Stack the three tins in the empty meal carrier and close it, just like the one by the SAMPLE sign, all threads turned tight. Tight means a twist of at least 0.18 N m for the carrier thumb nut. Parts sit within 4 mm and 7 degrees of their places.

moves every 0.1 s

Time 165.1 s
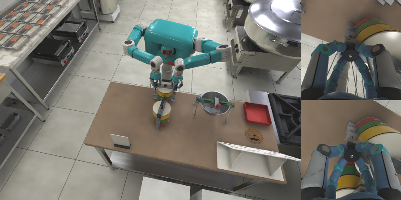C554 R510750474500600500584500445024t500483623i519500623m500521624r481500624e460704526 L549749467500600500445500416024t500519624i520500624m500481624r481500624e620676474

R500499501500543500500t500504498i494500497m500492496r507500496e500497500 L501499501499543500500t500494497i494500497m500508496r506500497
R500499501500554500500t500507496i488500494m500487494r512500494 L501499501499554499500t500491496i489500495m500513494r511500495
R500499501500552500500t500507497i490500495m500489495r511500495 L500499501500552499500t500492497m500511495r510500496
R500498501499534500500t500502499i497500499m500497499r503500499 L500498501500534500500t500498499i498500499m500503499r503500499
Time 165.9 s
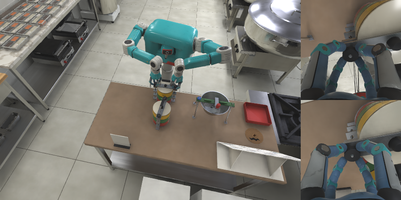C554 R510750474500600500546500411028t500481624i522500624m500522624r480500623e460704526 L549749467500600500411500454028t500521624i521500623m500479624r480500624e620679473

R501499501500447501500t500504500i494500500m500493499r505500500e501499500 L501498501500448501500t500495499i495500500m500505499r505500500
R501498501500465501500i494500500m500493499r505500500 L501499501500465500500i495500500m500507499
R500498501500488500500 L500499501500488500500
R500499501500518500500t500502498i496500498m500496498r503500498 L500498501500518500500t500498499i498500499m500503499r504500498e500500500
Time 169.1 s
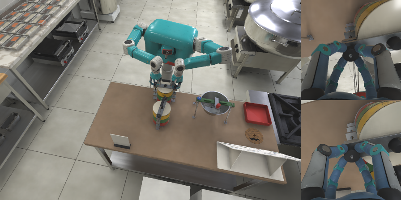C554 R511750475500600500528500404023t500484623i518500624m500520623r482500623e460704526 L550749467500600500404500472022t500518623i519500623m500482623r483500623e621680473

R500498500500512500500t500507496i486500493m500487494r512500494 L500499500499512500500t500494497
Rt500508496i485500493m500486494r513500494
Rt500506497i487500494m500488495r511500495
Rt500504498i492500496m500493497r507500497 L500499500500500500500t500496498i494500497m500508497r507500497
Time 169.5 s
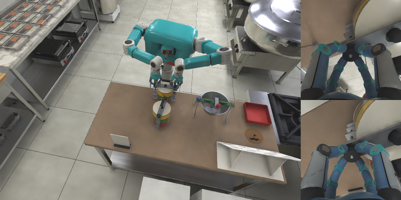C554 R511750474500600500518500402022t500484622i518500623m500519623r483500623e460704526 L550749467500600500402500482022t500518623i519500623m500482623r483500623e621681473

R500498500499502500500t500501499i497500499m500498499r502500499 L500499501500502500500t500499499i498500499m500503499r503500499
R500498500499501500500t500499500i501500500m500501500r499500500 L500499501500500500500t500501500i501500500m500499500r499500500
R500498500500480500500t500498500i502500500m500502500r498500500 L500499500500480500500t500502500i502500500m500498500r498500500e498495502
R500498500500457500500t500497500i503500500m500503500r497500500e499498501 L500499500500458500500t500503500i503500500m500497500r497500500
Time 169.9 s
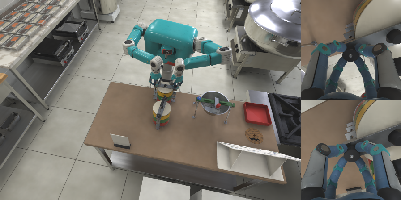C554 R510750474500600500528500404026t500482623i520500624m500521623r481500623e460704526 L550749467500600500404500471025t500519623i520500623m500481624r481500624e620680473

R500499501500446501500t500496500i504500500m500505500r495500500 L500498501500447501500t500504500i504500500m500496500r496500500
R500499502500448501500t500504500i494500499m500495500r504500500 L500498501500448501500t500496500i496500500m500505499r501500499
R501499502501465500500t500504500i498500499m500495500r505500500 L501499501500465500500t500496500i496500500r501500499
R501498501500488500500r505500500 L500499501500488500500r501500500
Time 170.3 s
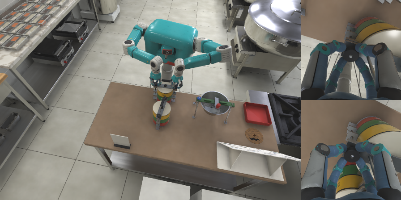C554 R510750474500600500583500444025t500483623i520500623m500521624r481500623e460704526 L550749467500600500444500417024t500519623i520500623m500481624r480500623e620677474

R501499501500518500500t500500499i497500498m500496498r503500498 L500499501500518500500t500501500i498500500m500501499e500500500
R500499501500543500500t500504498i491500497m500491496r507500496 L500499501500543500500t500497499i495500498m500507497r505500498
R500499501500554500500t500507496i486500494m500487493r512500493 L500498501500554500500t500493497i490500496m500512495r510500496
R500498501500553500500t500506497i490500496m500490495r509500496e498496502 L500498501500552500500t500495498i493500497m500508497r507500497
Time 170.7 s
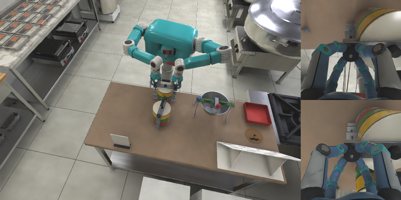C554 R510750474500600500545500411023t500483622i519500623m500520623r482500622e460704526 L550749467500600500411500455023t500518623i518500623m500482623r482500622e620679473

R500498501500534500500t500501499i497500499m500497499r503500499 L500498501499534500500t500499500i498500500m500502500r501500500
R500498501499512500500t500498501i502500500m500502501r498500501 L500498501499512500500t500502500i502500500m500498500r497500500
R500498501499482500500t500497501i503500500m500503501r497500501 L500499501500482500500t500503500i503500500m500497500r496500501
R500498500500457500500t500496500i504500500m500504500r496500500 L500499501501457500500t500504500i504500500m500496500r495500501e497492503
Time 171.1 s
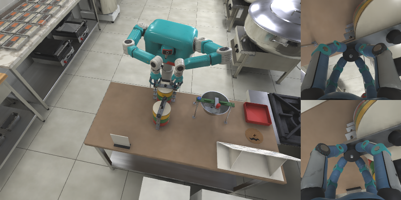C554 R510750474500600500528500404026t500482623i520500623m500521624r481500623e460703526 L550749467500600500404500471026t500520623i520500623m500480624r480500623e621680473

R500499501501447500500t500496500i504500500m500504500r496500500 L500499501501447500500t500504500i504500500m500496500r496500500
R500499501500448500500t500504500i496500500m500494499r505500500 L500498501500448501500t500496500i495500500m500505500r504500500
R501499501500465500500t500504500i496500500m500494499r505500500 L501499501500465500500t500495500i495500500
R501499501500488501500t500504500m500494500 L501499501500488500500i495500500
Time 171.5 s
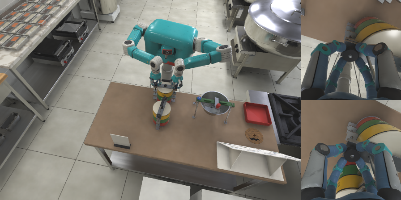C554 R510750474501600500583500444025t500482623i520500623m500521623r481500623e460704526 L550749467500600500444500417025t500519623i520500624m500481624r480500623e620677474

R500499501500518501500t500503500i495500500m500500499r501500499 L500498501500518500500t500496500i499500500m500501499r505500500
R500498502500543500500t500501500i498500500m500497499r504500499e500496500 L500498501499543500500t500497499i494500498m500507497r505500498
R500499501500554499500t500504498i493500497m500491496r509500496 L500499501499554500500t500493496i489500494m500512494r509500495
R500499501499552500500t500504498 L500499501500552499500t500496497i491500496m500510496r506500496e501505498
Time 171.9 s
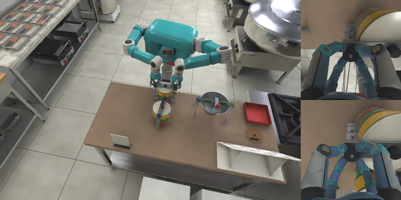C554 R510750474500600500546500411024t500483623i519500623m500520623r482500623e460703526 L550749467500600500411500454023t500518623i518500623m500482624r482500623e621679473

R500499501499535500500t500501499i498500499m500497499r502500499 L500499501500535499500t500499499i498500499m500502499r502500499
R500498501500512500500t500499500i501500500m500502500r498500500 L500498501500512500500t500501501i502500501m500498501r499500501
R500498501500482500500t500497500i502500500m500504500r496500500 L500498501500482501500t500503501i504500501m500497501r497500501
R500498500500457500500t500496500i503500500m500504500r495500500 L500498501500457501500t500504500i504500500m500496500r496500500
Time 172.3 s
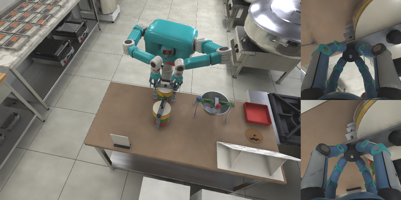C554 R510750474500600500528500404026t500482623i521500623m500522623r481500623e460704526 L550749467500600500404500472026t500519623i520500624m500480624r481500623e620680473

R500499501500447500500t500495500i504500500m500505500r494500500e501500499 L500499501500447500500t500505500i505500500m500495500r495500500
R501499501500448500500t500504500i495500500m500495500r505500500 L501499501500448500500t500495500i494500499m500506499r505500500e497491503
R501498501500465500500t500504500i495500500m500495500r505500500 L501498501500465500500t500495498i493500497m500508497r506500498
R501498501500487500500i494500500 L500498501500488500500t500497500i496500500m500505499r503500500
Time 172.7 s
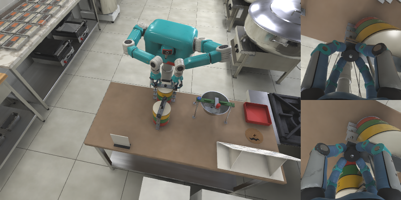C554 R510750474500600500583500444026t500482623i520500624m500522623r481500623e460703526 L550749467500600500444500417024t500519623i519500623m500481624r481500623e620677474

R500499501500518500500t500503501i495500500m500494500r504500500 L500499501500518500500t500498499i498500499m500503499r503500499
R500499501500543500500t500503499i495500498m500495498r505500498 L500499501500543500500t500495498i493500497m500508497r507500497
R500499501500554500500t500506497i490500495m500490495r510500495 L500499501500553500500t500491496i487500494m500513494r512500494
R500500501500553500500 L500499501500552500500t500493497i490500496m500511495r510500496e502506498
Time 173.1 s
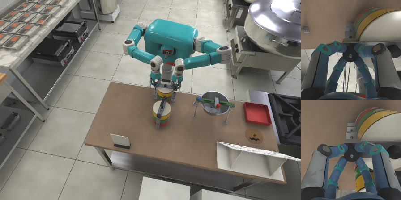C554 R510750474500600500545500411023t500483623i519500624m500520623r482500623e460704526 L550749467500600500411500454022t500518623i518500623m500482623r482500623e620680473

R500499501500534500500t500502499i497500499m500497499r502500499 L500498501500535500500t500498499i497500499m500503499r503500499
Rt500499501i501500501m500502501r498500501 L500498501499513500500t500502501i502500501m500498501r498500501
R500499500500482500500t500497501i503500501m500503501r497500501 L500499501500482500500t500503500i503500500m500497500r497500500
R500499500500457500500t500496501i504500501m500504501r496500501e501497500 L500499501500457500500t500504500i504500500m500496500r496500500
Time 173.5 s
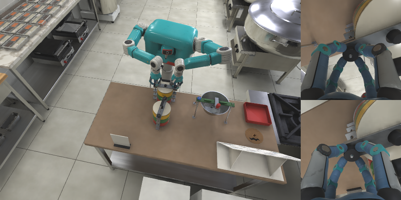C554 R511750474500600500528500404026t500482624i520500624m500521624r481500624e460704526 L550749467500600500404500472026t500520623i520500623m500480624r481500623e620680473

R500499501500446500500t500495500i505500500m500505500r495500500 L500499501500446500500t500505500i505500500m500495500r495500500
R500498501499449500500t500504499i494500498m500494499r505500499 L501498501500449501500t500496500i496500500m500505500r504500500e498490504
R501498501500465500500t500506498i491500497m500493498r507500498 L501498501500465501500t500495500i495500500m500506500r504500500
R500498501500487500500t500509497i486500495m500487496r512500496 L500499501500487500500r505500500
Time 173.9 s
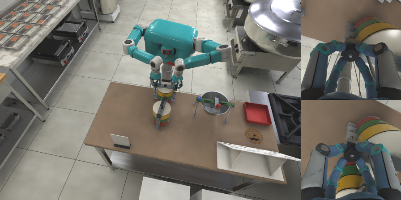C554 R510750474500600500583500444025t500482623i519500624m500521624r481500623e460703526 L550749467500600500444500417025t500519623i520500623m500481624r481500623e620676474

R500499501500518500500t500501500i498500499m500498499r501500500 L500499501500518499500t500499500i499500500m500503499r501500500
R500499501500543500500t500503498i494500497m500493497r506500497 L500499501500543499500t500496498i494500497m500507496r505500497
R500499501500554500500t500506497i489500495m500488495r511500495 L500499501500554500500t500493497i489500495m500512494r510500495
R500499501500553500500i489500495m500489495r510500495 L501499501500553500500i490500495m500511495r509500496
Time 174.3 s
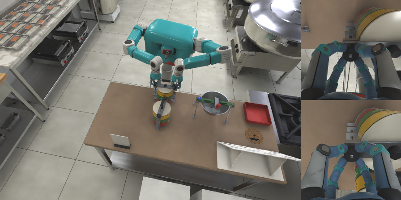C554 R510750474500600500546500411023t500483622i519500623m500520623r483500623e460704526 L550749467500600500411500454022t500518623i519500623m500482623r482500622e620679473

R500498501500535500500t500502500i497500499m500497499r503500499 L500499501500535500500t500498499i497500499m500503499r502500499
R500498501500512500500t500499501i501500501m500502501r498500501 L500499501500512500500t500502501i502500501m500498501r498500501
R500498501500482500500t500497500i503500500m500503500r497500500 L500498501500482500500t500503501i504500501m500497501r496500501e499494502
R500499500500457500500t500496500i504500500m500504500r496500500 L500499501500457500500t500504500i505500500m500496500r496500500
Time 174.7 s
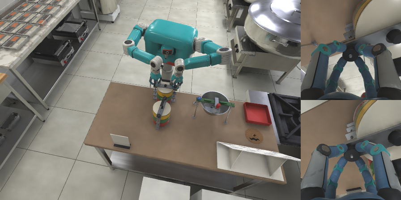C554 R510750474500600500528500404026t500482623i520500624m500521624r481500623e460704526 L550749467500600500404500472025t500520624i520500624m500480624r481500623e621680473

R500499501500446500500t500495500i505500500m500505500r495500500e500499500 L500499501500446500500t500505500i505500500m500495500r495500500
R500499501500448501500t500504500i494500500m500495500r504500500 L501499501500448501500t500495499i494500499m500505499r505500500
R501498501499465501500t500505500i494500500m500494500r505500500 L501498501500465501500t500494500i495500500r504500501
R501499501500488500500i493500499r505500500 L501499501500488500500i495500500r505500500
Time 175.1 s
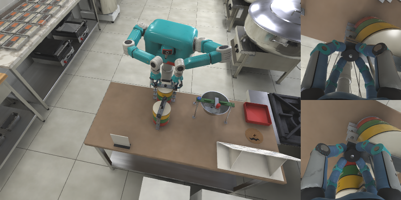C554 R510750474500600500583500444025t500482623i520500624m500521624r481500623e460704526 L550749467500600500444500417024t500519623i520500623m500481624r481500623e620677474

R500499501500518500500t500501499i496500498m500497498r502500499 L500499501500518500500t500499499m500502499r501500499e499500500
R500499501500543500500t500504498i492500496m500492496r507500497 L500499501499543499500t500496497i494500497m500506497r506500497
R500499501500554500500t500505497i490500495m500489495r509500495 L500499501499554499500t500492496i489500495m500512495r511500495
R500498501499552500500m500490496e500497500 L500498500500552500500t500490495i486500493m500514493r513500494
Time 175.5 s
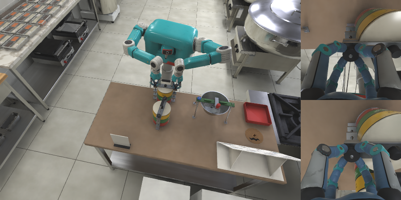C554 R510750474500600500546500411023t500483623i518500623m500520623r482500623e460704526 L550749467500600500411500454022t500518623i518500623m500482623r482500623e620679473

R500498501499533500500r508500496 L500498500500533500500t500491496i487500494
Rt500505498
R499498500500502500500i489500495m500490495r509500496
L500498501500500500500
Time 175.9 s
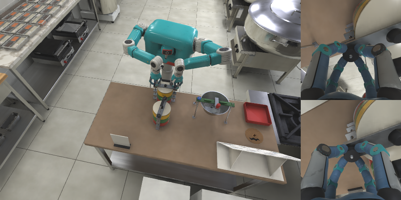C554 R511750474500600500518500402022t500484622i518500623m500519623r483500622e460703526 L550749467500600500402500481021t500518623i518500623m500483623r483500623e621681473

Rt500507497i488500495m500489495r510500496
Rt500505498i490500496m500491497r508500497 Lt500493497i491500496m500510496r509500496
R500498501500502500500t500502499i497500499m500497499r503500499 L500498501500502500500t500498499i497500499m500503499r503500499
R500498500500501500500t500499500i501500500m500501500r499500500 L500498501500501500500t500501500i501500500m500499500r499500500
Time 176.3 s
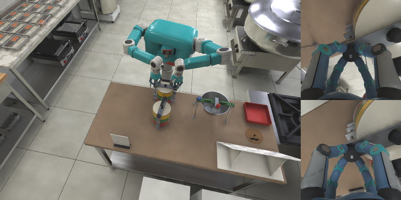C554 R511750474500600500517500401023t500483623i519500623m500520623r482500623e460703526 L550749467500600500401500483023t500518623i519500623m500482623r482500623e621681473

R500498500500480500500t500497500i502500500m500502500r498500500 L500498501500481500500t500502500i502500500m500498500r498500500
R500498501499457500500t500496500i503500500m500503500r496500500 L500498501500457501500t500503500i503500500m500497500r497500500e498491503
R500499501500447500500t500496500i504500500m500504500r495500500 L500499501500447501500t500504500i504500500m500496500r496500500
R500499501500449500500t500504501i494500500m500495500r504500501 L500499501500449500500t500496500i496500500m500505500r504500500
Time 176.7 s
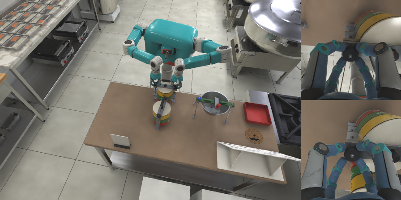C554 R510750474500600500570500429031t500479623i522500624m500523623r479500623e460704526 L549749467500600500429500430030t500522623i522500623m500479623r479500623e620678474

R501499501500465500500t500504500i494500499m500495500r504500500 L501499501500465500500t500496500i495500500m500506500
R500498501500487500500t500505500i493500499r505500500 L500499501500487500500i495500500r505500500
R500499501500518500500t500502499i496500498m500497498r503500498 L500498501500518500500t500499499i498500499m500503498r502500499
R500499501500543500500t500505497i491500496m500492496r507500496e500496500 L500499501500543500500t500496498i493500497m500508496r507500497e502505498
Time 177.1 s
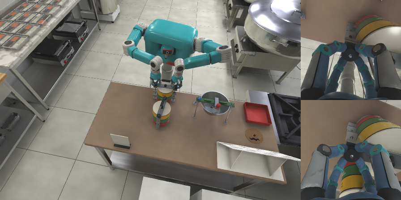C554 R510750474500600500570500429024t500483623i519500624m500520623r482500623e460705526 L550749467500600500429500429024t500519623i519500624m500481624r482500623e620678474

R500499501500553500500t500506497i489500495m500489495r510500495 L500499501500554500500t500492496i488500494m500513493r511500494
R500498501500552500500t500504498i492500496m500492497r507500497 L500498501499552500500t500493497i490500495m500511495r510500495
R500498501500536500500t500501500i497500499m500498500r502500500 L500498501499535500500t500498499i497500499m500503499r503500499
R500498501500513500500t500499500i501500500m500502500r498500500 L500498501500512500500t500502501i502500501m500498501r498500501
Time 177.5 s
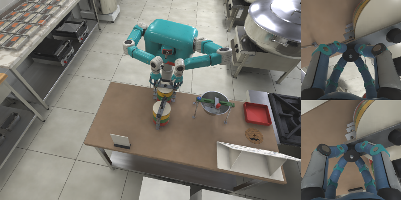C554 R511750474500600500517500401024t500483623i519500624m500520623r482500623e460704526 L550749467500600500401500483023t500518623i519500623m500482623r482500623e621681473

R500498501500482500500t500497500i502500500m500503500r497500500 L500498501500482500500t500503501i503500501m500497501r497500501
R500498500500457500500t500496500i504500500m500504500r496500500 L500498501500458500500t500504500i504500500m500496500r496500500e497492503
R500499501500447500500t500495500i504500500m500505500r495500500 L500499501500447500500t500505500i505500500m500495500r495500500
R500499502500447500500t500504500i494500499m500495500r504500500e498499501 L500499501500447501500t500495500i494500500m500505499r505500500
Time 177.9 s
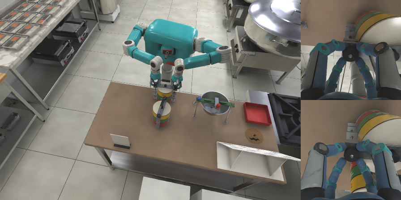C554 R510750474500600500570500429032t500478623i523500624m500524623r478500623e460704526 L549749467500600500429500429032t500523623i523500624m500478624r478500623e620678473

R500499501500465500500t500505500i494500499m500495500r504500500 L501499501500465501500t500495500i494500500r505500500
R501498501500488500500 L501498501500488500500r506500500
R501499501500518500500t500501500i498500499m500498499r501500500 L500498501500518500500i496500498m500503498r503500498
R501499501500543500500t500503498i494500497m500493497r505500498 L500499501500543499500t500495497i492500496m500508496r508500496
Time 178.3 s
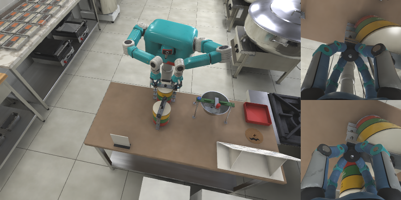C554 R510750474500600500570500429025t500483623i519500623m500521624r481500623e460704526 L549749467500600500429500429024t500519624i519500624m500481624r482500624e620678474

R501499501500554500500t500506497i490500496m500489495r509500496 L501499501500554499500t500493497i489500495m500510495r510500495e501506498
R500498501499552500500t500504498i492500497m500492497r507500497 L500498501500552500500t500495498i492500497m500507497r507500497
R500498501499535500500t500501500i498500500m500498500r501500500 L500498501500535500500t500499500i498500500m500502500r502500500
R500498500500512500500t500498501i501500501m500502501r498500501 L500498501500512500500t500502500i502500500m500499500r499500500
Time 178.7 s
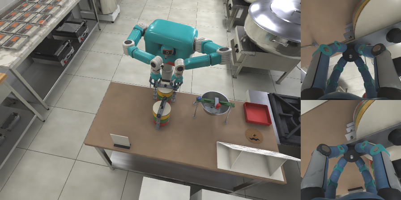C554 R511750474500600500517500401024t500483623i519500623m500520624r482500623e460704526 L550749467500600500401500483023t500518623i519500624m500481624r482500624e621680473

R499498500500482500500t500497500i503500500m500503500r497500500e500498500 L500498501500482500500t500503500i503500500m500497500r497500500
R500499500500457500500t500496500i504500500m500505500r495500500 L500499500500457500500t500504500i504500500m500496500r496500500
R500499501500446500500t500495500i505500499m500506500r494500500 L500499501500446501500t500505500i505500500m500495500r495500500
R501499502500448500500t500504500i499500499m500494499r504500500 L501499501500448501500t500495500i494500499m500505500r505500500e498492504
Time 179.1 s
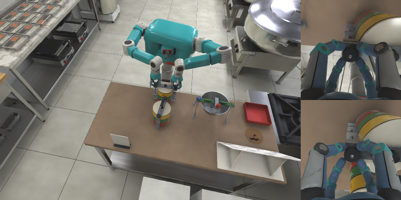C554 R510750474501600500571500429033t500478623i523500623m500525624r477500623e460704526 L549749467500600500429500429032t500523623i523500624m500477623r478500623e620679473

R501498501500465501500t500505500i499500500m500494500r505500500 L501498501500466500500t500495500i493500499m500506500r506500500
R500498501500488501500i499500500 L500498501500488500500t500495500
R500499501500518500500t500501500m500499500 L500499501500518500500t500499499i497500498m500503498r503500498
R500499501500543500500t500504498i495500498m500494497r505500498e498496502 L500499501500543500500t500495497i492500496m500508496r508500496
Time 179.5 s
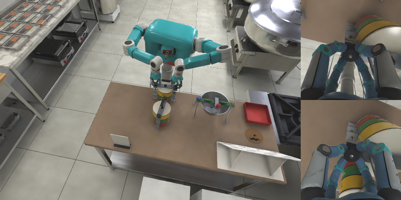C554 R510750474500600500571500429024t500483624i522500623m500521624r481500623e460705526 L550749467500600500429500430024t500519623i519500623m500481624r482500624e620677474

R500499501500554500500t500507496i490500496m500488494r510500495 L500499501499554499500t500492496i488500494m500512494r512500494
R500498501500552500500t500506497m500490496r509500496 L500498501499552499500t500496498i492500497m500507497r507500497
R500498501499535500500t500501500i499500500m500497500r502500500 L500498501500535500500t500499500i498500499m500502499r502500499
R500498501499512500500t500498501i504500501m500502501r498500501 L500498501500512500500t500502501i502500501m500499501r498500501
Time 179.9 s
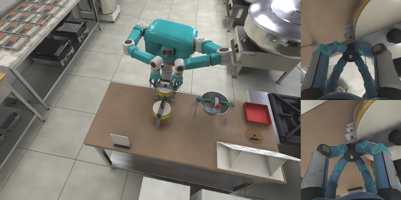C554 R510750474500600500517500401024t500483623i520500622m500520624r482500623e460703526 L550749467500600500401500483023t500518623i519500623m500481623r482500623e621681472

R500498501500482500500t500497501i505500501m500503501r496500501 L500498501500482500500t500503500i503500500m500497500r497500500e499494502
R500499500500457500500t500496500i506500501m500504500r495500500 L500498501500457501500t500504500i504500500m500496500r496500500
R501499501500446500500t500494500i506500500m500505500r494500500 L501499501500446501500t500505500i505500500m500495500r495500500
R501499502500448500500t500504499i495500500m500493499r505500499 L501499501500448500500t500496500i495500500m500506500r505500500e498492503
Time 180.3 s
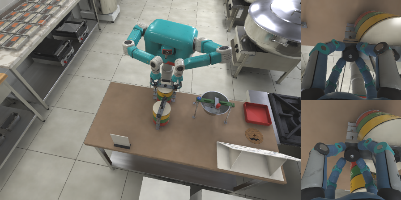C554 R510750474500600500571500429033t500478624i526500623m500524624r477500623e460704526 L550749467500600500429500429032t500523623i523500623m500477624r478500623e620679473

R501499501500465500500i495500500m500493499r506500500 L500498501500465500500t500495500i495500500m500506500r506500500
R500498501500488500500i492500500r506500500 L500499501500488500500i494500500
R500498501500518501500m500498499r502500500 L501499501500518500500t500499500i497500499m500503499r503500499
R500499501500543500500t500501500m500497499r502500499e500497500 L501499501500543500500t500496498i492500496m500508496r507500496
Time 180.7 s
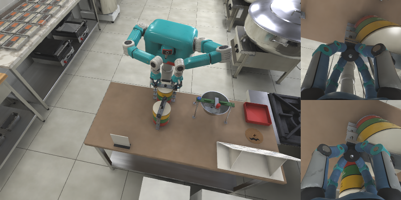C554 R510750474500600500571500429024t500483623i519500624m500520624r481500624e460704526 L550749467500600500429500429024t500519623i519500624m500481624r482500624e620678474

R500499501500554500500t500504498i495500497m500491496r508500496 L500499501500554500500t500494497i490500495m500511495r510500495
R500498501500552500500i495500497r508500497 L500499501500552499500t500496498i493500497m500508497r507500497
R500499501500535500500t500501499i498500499m500497499r502500499 L500498501500534500500t500499500i498500500m500502500r502500500
R500498501500513500500t500499501i501500501m500502501r498500501 L500498501499512500500t500502501i502500501m500498501r499500501
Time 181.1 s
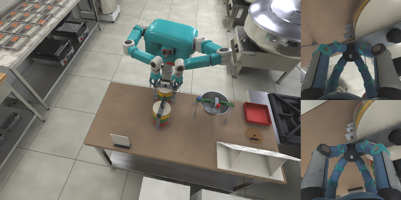C554 R510750474500600500517500401024t500483623i520500623m500520624r482500623e460704526 L550749467500600500401500483024t500519623i519500624m500481624r482500624e621681472

R500498501500482500500t500497501i502500501m500503501r496500501 L500499501499482500500t500503500i503500500m500497500r497500500e498495502
R500499501500457500500t500496500i504500500m500504500r495500500e500498500 L500499501500458500500t500504500i504500500m500496500r496500500
R500499501500447500500t500495500i505500500m500505500r495500500 L500499500501447501500t500505500i505500500m500495500r495500500
R501498501500448500500t500504499i494500499m500493498r505500499 L501498501500448501500t500495500i494500499m500505499r505500499e498491504
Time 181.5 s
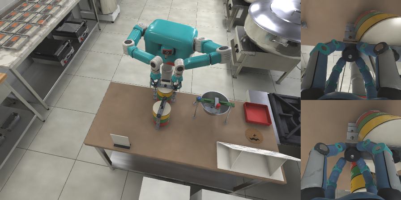C554 R510750474500600500570500429032t500478624i523500624m500524624r478500624e460704526 L549749467500600500429500429032t500523623i523500624m500477624r478500624e620679473

R501499501500465500500t500506498i493500498m500491497r508500498 L501498501500465500500t500494500i494500499
R500499501500488500500t500504499i496500499m500495499r504500499 L500499501500488500500m500507499
R500499501500518500500i498500499m500497499r502500499 L500499501500518500500t500498498m500504498r503500498
R500498501500543500500t500503498i493500497m500492496r507500497 L500499501500543500500t500495497i492500496m500508496r508500496
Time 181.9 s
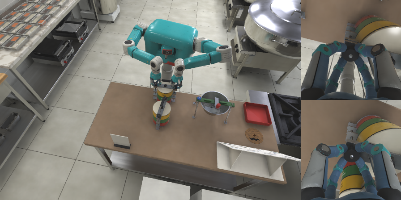C554 R510750474500600500571500429024t500483623i519500623m500520624r481500623e460704526 L550749467500600500429500429023t500519623i519500623m500482624r482500623e620678474

R500498501500554500500t500507497i488500495m500487494r512500495 L500499501500554500500t500492495i487500493m500513493r513500493
R500498501500552500500t500508496i487500494m500485493r513500494e500497500 L500498501499552500500t500492496i487500494r512500494e502506498
R500498501500533500500 L500498501499533500500
hold
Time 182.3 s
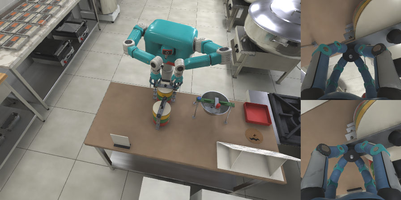C554 R511750474500600501519501402022t500484622i518500623m500519623r483500623e460703526 L550749467500600500402500482021t500518622i518500623m500483623r483500623e621680473

R500498501499502500500 Lr512500494
L500498501500500500500
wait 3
R499498501
hold
hold
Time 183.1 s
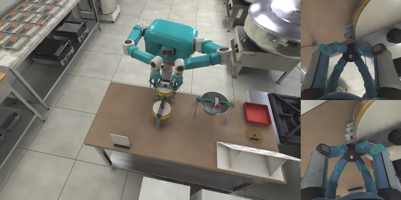C554 R511750474500600500518500402022t500484622i518500623m500519623r483500623e460703526 L550749467500600500402500482021t500518622i518500623m500483623r483500622e621680473

R499497501500502500500t500504498i493500497m500493497r506500497 L500498501500502500500t500496498i494500497m500506497r506500497
R499497501500501500500t500500501i499500500m500499500r501500500 L500498501500501500500t500501500i499500500m500501500r501500500
R499498501500481500500t500498500i501500500m500501500r498500500 L500498501500481500500t500502500i501500500m500499500r499500500
R499498501500457500500t500497500i503500500m500503500r497500500 L500498501500457500500t500503500i503500500m500497500r497500500
